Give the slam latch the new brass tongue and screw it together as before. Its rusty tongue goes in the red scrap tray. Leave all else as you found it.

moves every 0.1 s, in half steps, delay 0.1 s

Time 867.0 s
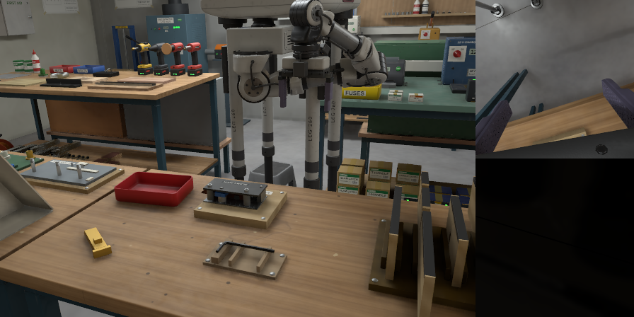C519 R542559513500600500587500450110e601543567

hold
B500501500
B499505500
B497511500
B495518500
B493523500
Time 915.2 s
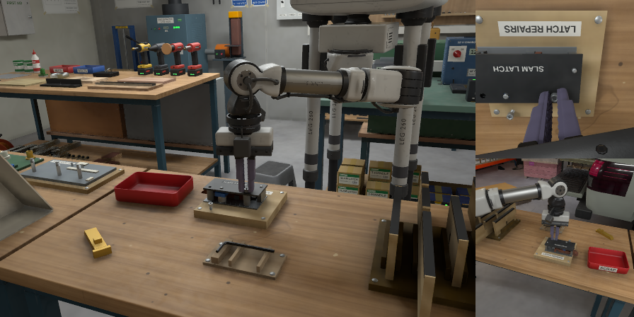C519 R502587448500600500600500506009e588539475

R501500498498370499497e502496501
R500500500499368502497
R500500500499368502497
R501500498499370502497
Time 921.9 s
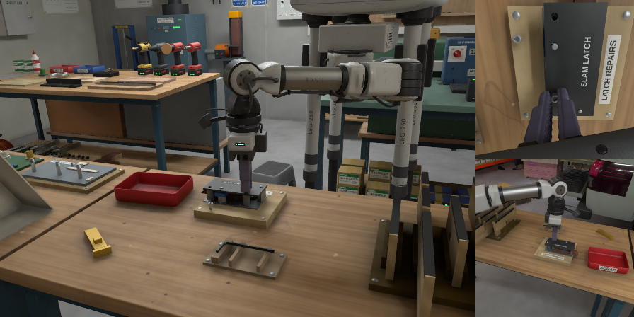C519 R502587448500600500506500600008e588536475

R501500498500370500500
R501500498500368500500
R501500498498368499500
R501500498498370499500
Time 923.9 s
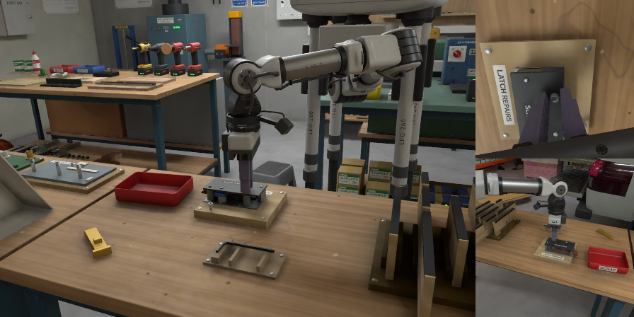C519 R502587448500600500474500403015e587522479

R500500500501630498500
R500500500500630500500
R500500500500630500500
R501500498500630500500
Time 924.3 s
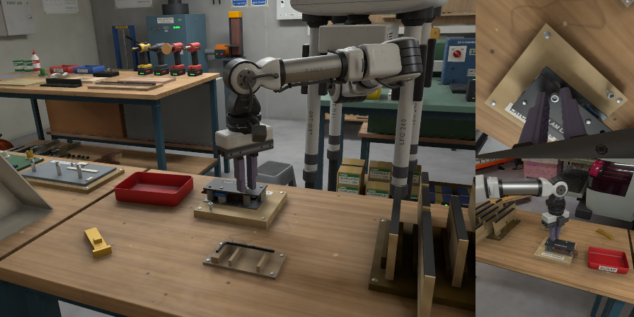C519 R502586447500600500405500468015e588528477

R500500500501630498500
R500502500501630498500
R499500502500632500500e501528493
R500500500500632500500
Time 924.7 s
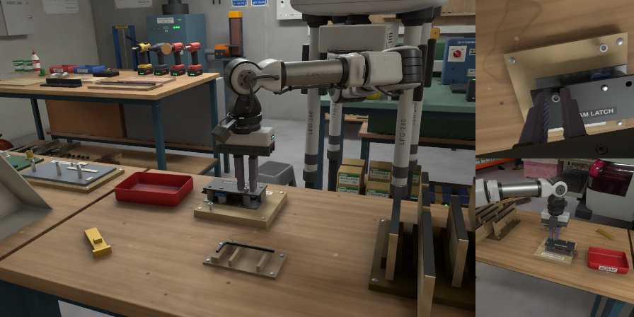C519 R502586447500600500410500544015e588531476

R500500500501630498500
R500500500501630498500
R500500500500630500500
R500502500500630500500
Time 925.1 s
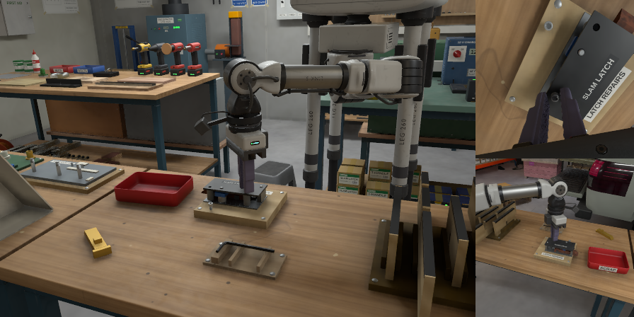C519 R502586447500600500490500599015e588536475

R500502500501630498500
R499500502501630498500
R500500500500630500500
R500500500500630500500
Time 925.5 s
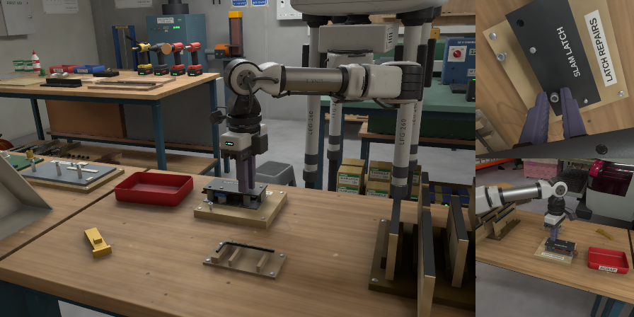C519 R502587448500600500571500571015e588539475

R500500500501632498500
R500500500501632498500
R500500500501630498500
R501500498500630500500
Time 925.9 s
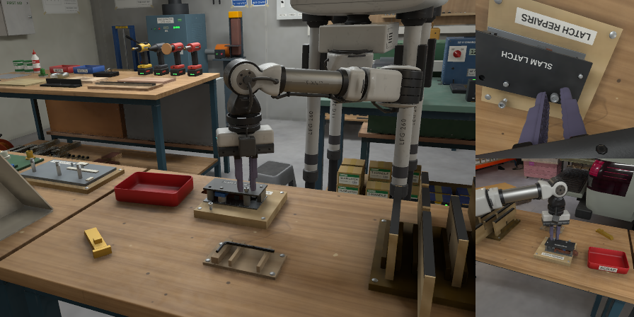C519 R502587448500600500599500488015e587541475

R500500500500622500491
R500500500500580500500
R500500500500534500500
hold
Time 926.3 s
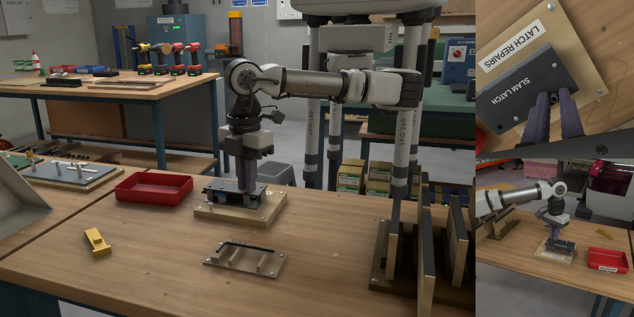C519 R502587448500600500569500428009e587542474

hold
R500500500500500500497
R500500500500500500497
R500500500500500500497
R501500498500500500497
R501500498500500500497
R501500498500472500500
R500500500500424500500
R500500500500386500500e500500500
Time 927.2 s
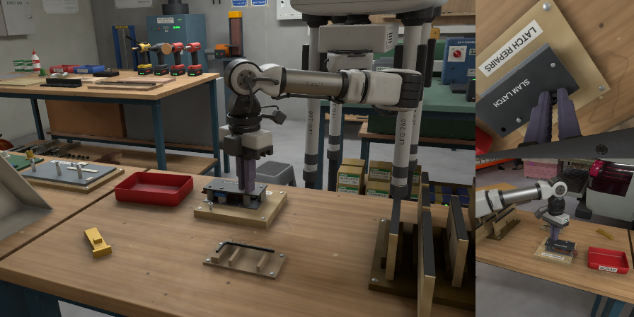C519 R502587448500600500577500436009e587541474

R501500498500372500500
R501500498500370500500
R501500498497370500500
R501500498497370500500
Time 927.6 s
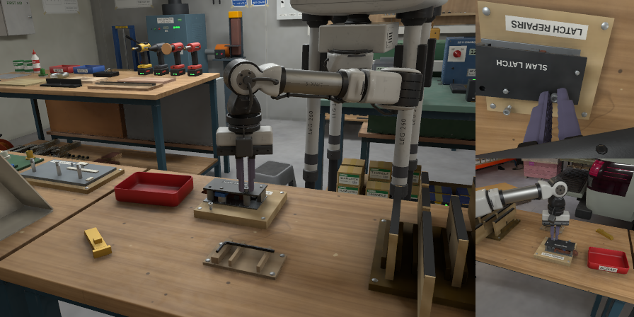C519 R502587448500600500599500517009e587540475

R501500498500370500500
R501500498500368500500
R501500498499368502500
R501500498497370500500
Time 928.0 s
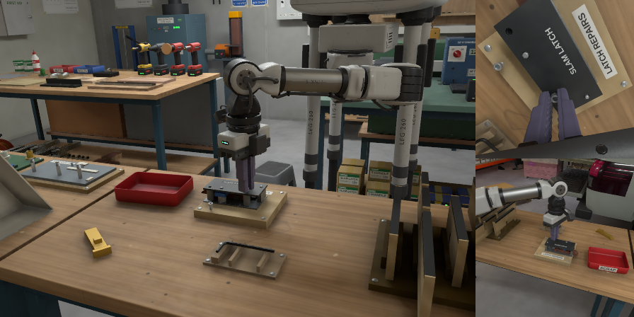C519 R502587448500600500558500582009e587538475

R501500498498370499500
R501500498498370499500
R501500498499370502500
R501500498499370502500
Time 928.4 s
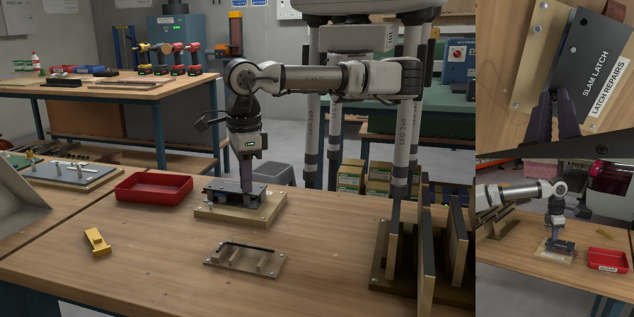C519 R502586447500600500462500592009e588535476

R503500500498368499500
R501500498498368499500
R500500500500370500500
R500500500500370500500
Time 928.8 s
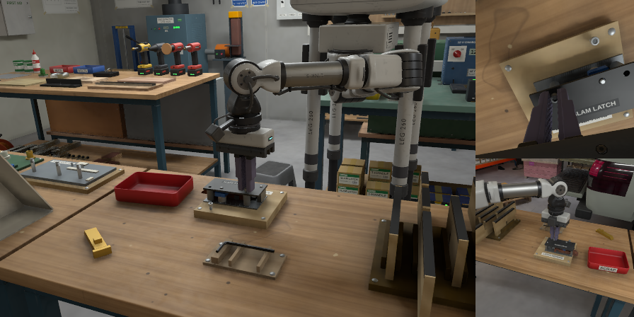C519 R502586447500600500408500538009e588532476

R500500500498370499500
R500500500498370499500
R500500500499370502500
R500500500499370502500
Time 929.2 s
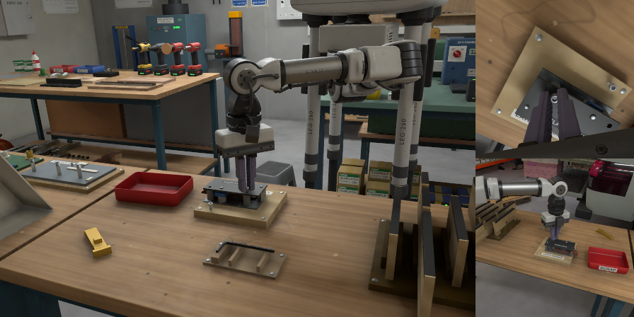C519 R502586447500600500418500442009e587526478

R500498500499370502500e499480507
R500498500500396500510
R500500500500444500506
R500500500500482500500
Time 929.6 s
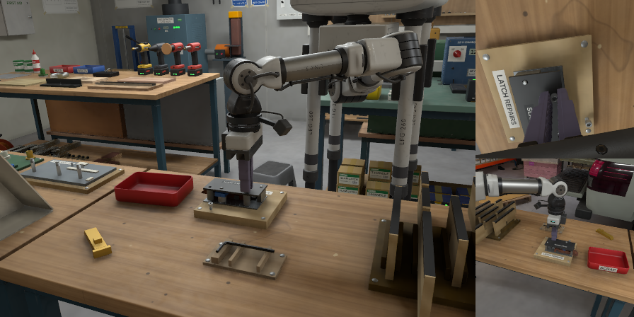C519 R502586448500600500478500403009e587523479

hold
hold
hold
R500500500500528500500
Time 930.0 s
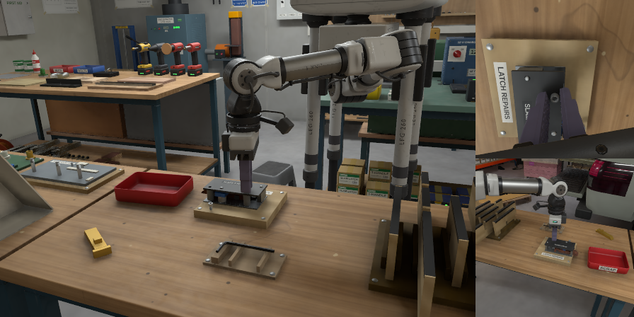C519 R502586448500600500486500401015e587523479

R500500500500574500500
R500500500500612500500
R500500500500628500500
R501500498500632500500
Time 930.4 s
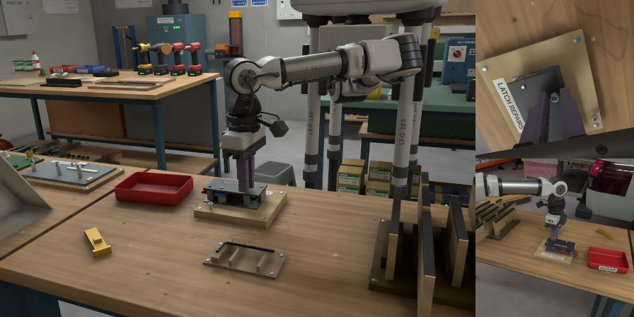C519 R502586448500600500446500416015e587525478

R500500500500632500500
R500500500500630497500
R500500500498630499500
R500500500500630500500
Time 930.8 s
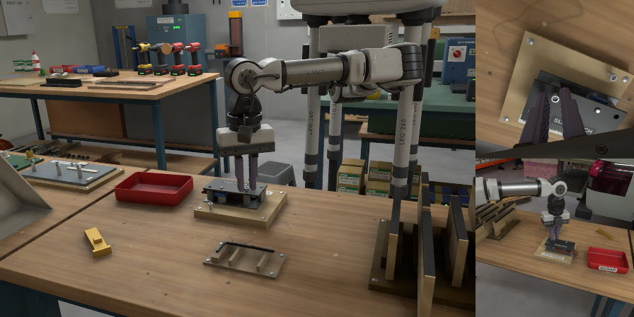C519 R502586447501600500400501501015e588530477

R500500500501630498500
R500502500501630498500
R499500502501630498500
R500500500500630500500
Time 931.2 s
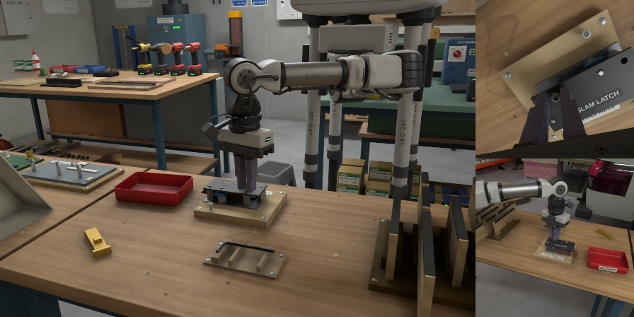C519 R502586447500600500438500579015e588534476

R500500500500632500500
R500502500501632498500
R500500500501630498500
R500500500501630498500
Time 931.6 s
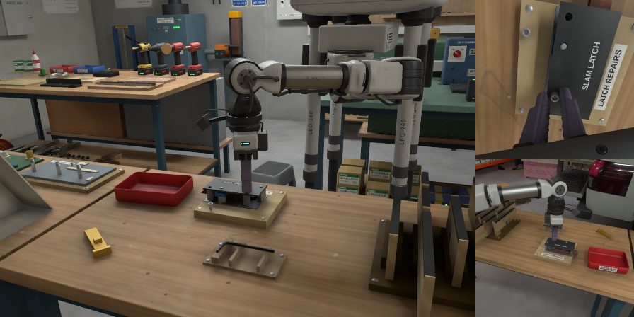C519 R502586447500600499512500599015e588536475

R500500500500630500500
R500500500500630500500
R500500500501630498500e500520497
R500500500501630498500
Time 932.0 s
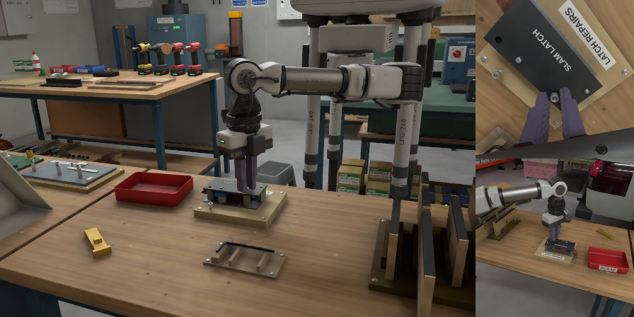C519 R502586447500600499590500543015e588540475

R500502500501630498500
R500500500500630500500
R500500500500632500500
R500500500501604498492
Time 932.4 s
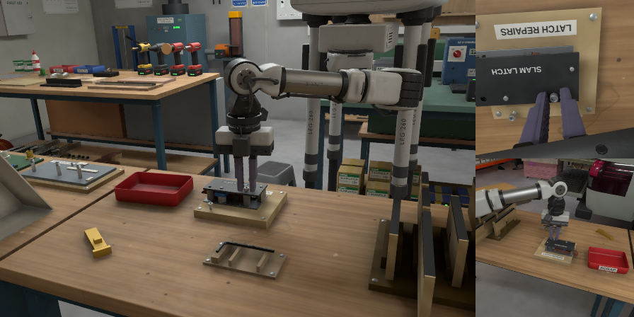C519 R502586447500600500590500457015e588542474

R500500500501556498500
hold
hold
hold
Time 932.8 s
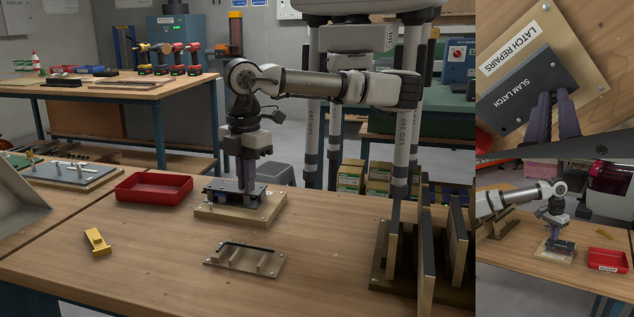C519 R502586447500600500569500427009e587542474

hold
R500500500500500500497
R500500500500500500497
R500500500500500500497
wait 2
R501500498500450500500
R501498498499400502500
R501498498497372500500
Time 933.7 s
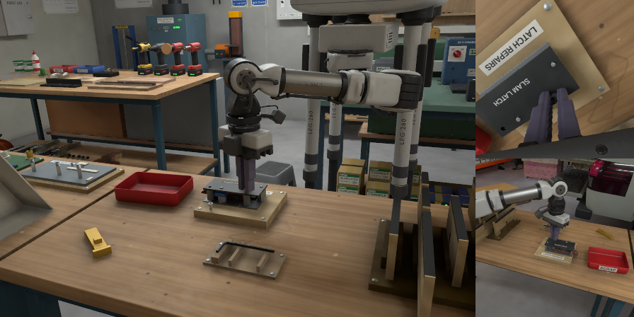C519 R502586447500600500576500435008e587542474

R500498500500370500500
R500498500500370500500
R500498500499370502500
R501498498497370500500
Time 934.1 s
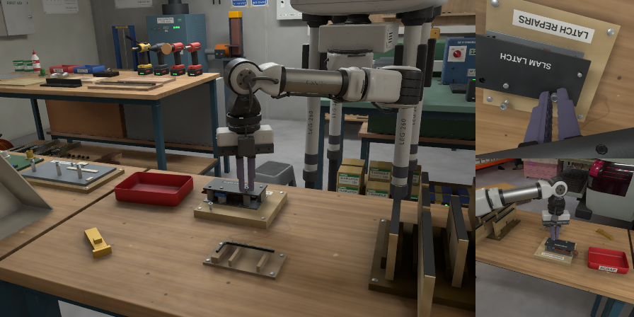C519 R502586448500600500596500528008e587539475

R501498498500368500500
R501498498500368500500e502496501
R500498500499370502500
R501498498497370500500
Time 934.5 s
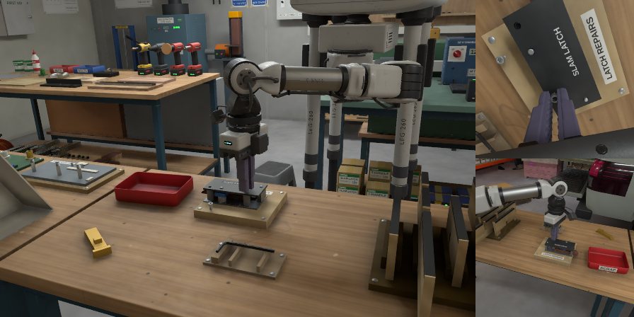C519 R502586448500600500548500588008e588538475

R501498498498370499500
R501498498500370500500
R500498500499370502500
R501498498497368500500
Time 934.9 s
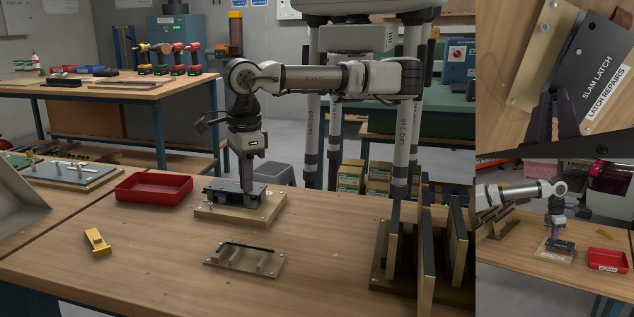C519 R502586448500600500452500588008e588535476

R501498498498368499500
R501498498500370500500
R501498498500370500500
R501498498498370499500
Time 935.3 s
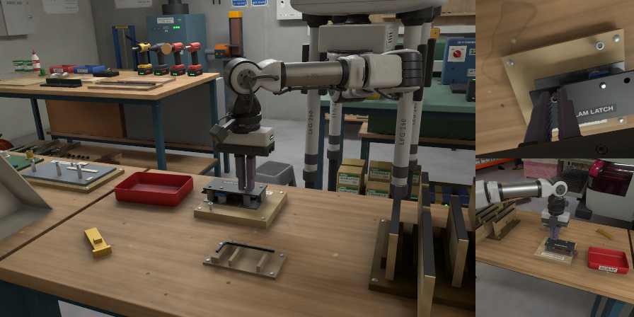C519 R502586447500600500401500517008e588531477

R500498500498370499500
R500500500497370500500
R500500500499370502500
R500500500500370500500
